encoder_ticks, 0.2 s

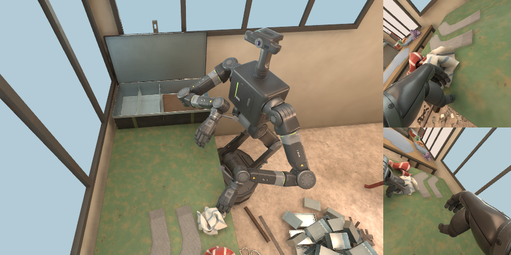R joints 65 8 -72 126 19 -99 65, 369 105 1034, 28 14 -95, 84 44 32, 44, tips 15 17 124, 21 76 125, 4 77 125, -12 77 121, -28 79 110. L joints -2 52 -15 120 13 -74 62, 398 367 817, 6 2 -100, -89 -44 -6, 33, tips 15 -22 125, 21 -70 125, 4 -70 125, -12 -71 121, -28 -73 109. Torso joints 321. Base. Camera 719 642 1933, -29 -57 -77, -89 45 0
2783,2135,1224,3478,2262,922,2786,44,15,17,124,21,76,125,4,77,125,-12,77,121,-28,79,110,2022,2636,1880,3411,2199,1211,2754,33,15,-22,125,21,-70,125,4,-70,125,-12,-71,121,-28,-73,109,321,0,0,2048

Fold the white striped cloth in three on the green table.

2783,2135,1224,3478,2262,922,2786,44,15,17,124,21,76,125,4,77,125,-12,77,121,-28,79,109,2044,2636,1876,3388,2238,1204,2735,30,15,-24,125,21,-70,125,4,-69,125,-12,-71,121,-28,-73,109,321,0,0,2048
